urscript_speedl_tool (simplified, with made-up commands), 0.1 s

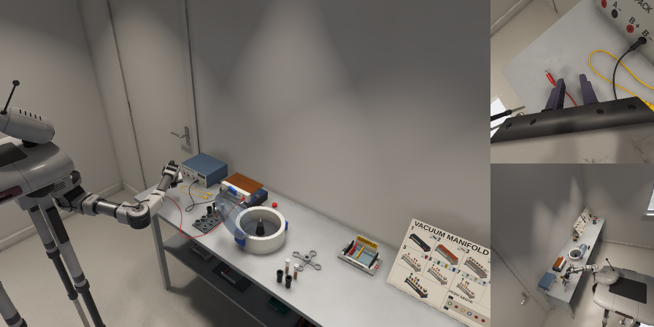R -432 1095 1550, -20 82 53, 93 -1 37, 29. Base. Camera 1177, 0 52 85, 100 1 0

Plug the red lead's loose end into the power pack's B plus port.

speedl(in_tool([-0.044, -0.101, 0.023, 0.59, -0.02, -0.82]), a=5)
rq_move(189)
set_base([0.000, 0.000, 0.00])
